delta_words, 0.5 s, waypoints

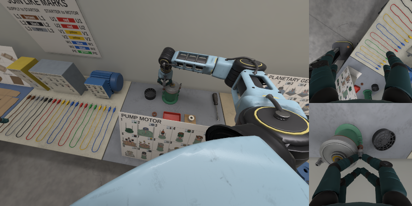R 68 519 500, 4 97 24, -99 0 14, 4, tips 19 -11 131, 19 9 131, -19 6 130, -19 -5 130. L -494 331 75, 0 100 0, -44 0 90, 112, tips 19 66 131, 19 -66 131, -19 -66 131, -19 66 131. Base. Head -26 57. Camera 685, 0 84 54, 100 0 0

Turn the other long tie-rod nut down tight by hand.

R right 1 cw 2 open 8t500495500i500505500m500505500r500495500 L right 0 B500500500 E501500
